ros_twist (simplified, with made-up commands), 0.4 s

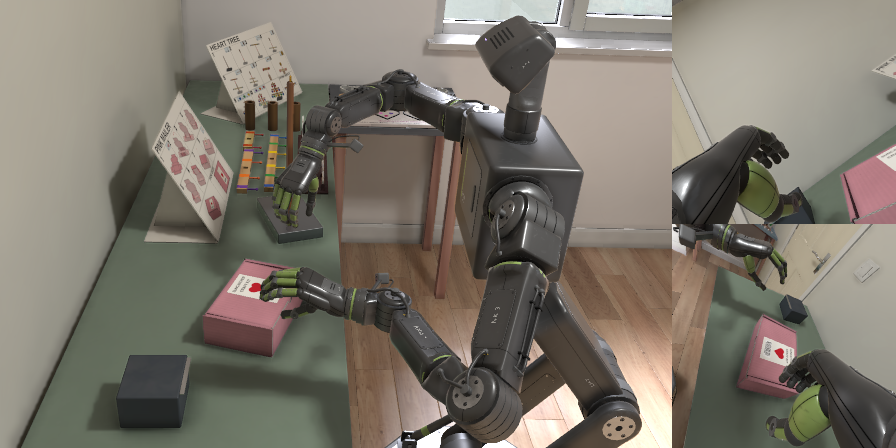R 439 -169 960, 0 0 -100, 53 84 0, 48, tips 15 16 125, 21 78 125, 4 79 126, -13 79 122, -27 81 109. L 467 155 952, 80 -15 -57, -57 10 -82, 48, tips 14 -16 124, 21 -78 126, 4 -79 126, -12 -78 121, -28 -81 109. Base. Camera 379 1283 1755, -1 -87 -49, -100 -1 4

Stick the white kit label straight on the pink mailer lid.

right_twist: {linear: {x: -0.001, y: -0.003, z: 0.001}, angular: {x: 0.00, y: 0.00, z: 0.00}}
right_gripper: {position: 0.048}
right_thumb: {thumb_x: 0.000, thumb_y: 0.000, thumb_z: 0.000}
right_index: {index_x: 0.000, index_y: 0.000, index_z: 0.000}
right_middle: {middle_x: 0.000, middle_y: 0.000, middle_z: 0.000}
right_ring: {ring_x: 0.000, ring_y: 0.000, ring_z: 0.000}
right_little: {little_x: 0.000, little_y: 0.000, little_z: 0.000}
left_twist: {linear: {x: 0.001, y: 0.002, z: 0.002}, angular: {x: 0.00, y: 0.00, z: 0.00}}
left_gripper: {position: 0.048}
left_thumb: {thumb_x: 0.000, thumb_y: 0.000, thumb_z: 0.000}
left_index: {index_x: 0.000, index_y: 0.000, index_z: 0.000}
left_middle: {middle_x: 0.000, middle_y: 0.000, middle_z: 0.000}
left_ring: {ring_x: 0.000, ring_y: 0.000, ring_z: 0.000}
left_little: {little_x: 0.000, little_y: 0.000, little_z: 0.000}
cmd_vel: {linear: {x: 0.000, y: 0.000}, angular: {z: 0.000}}
